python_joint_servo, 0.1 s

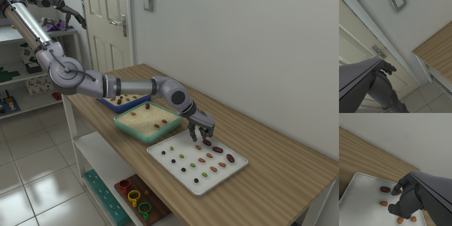R joints 12 43 62 38 -45 7, 484 -660 60, 0 0 -100, 92 -40 0, 11, tips 15 28 125, 22 65 126, 5 43 74, -11 40 66, -27 38 59. L joints -15 71 124 44 -57 39, 454 443 250, 0 0 -100, -100 0 0, 96, tips 15 12 123, 26 -105 124, 5 -106 125, -16 -106 122, -40 -102 103. Torso joints 697. Base. Camera -67 -1195 613, 52 68 -51, 80 -60 1
right.servo_j([0.209, 0.746, 1.089, 0.657, -0.782, 0.127])
right.gripper.move(0.011)
right.move_thumb(0.015, 0.028, 0.125)
right.move_index(0.022, 0.065, 0.126)
right.move_middle(0.005, 0.043, 0.074)
right.move_ring(-0.011, 0.040, 0.066)
right.move_little(-0.027, 0.038, 0.059)
left.servo_j([-0.256, 1.247, 2.163, 0.775, -0.998, 0.679])
left.gripper.move(0.096)
left.move_thumb(0.015, 0.012, 0.123)
left.move_index(0.026, -0.105, 0.124)
left.move_middle(0.005, -0.106, 0.125)
left.move_ring(-0.016, -0.106, 0.122)
left.move_little(-0.040, -0.102, 0.103)
torso.move(0.697)
base.move(0.000, 0.000, 0.000)

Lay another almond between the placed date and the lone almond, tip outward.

right.servo_j([0.260, 0.691, 0.973, 0.644, -0.720, 0.057])
right.gripper.move(0.012)
right.move_index(0.022, 0.064, 0.126)
right.move_little(-0.027, 0.037, 0.060)
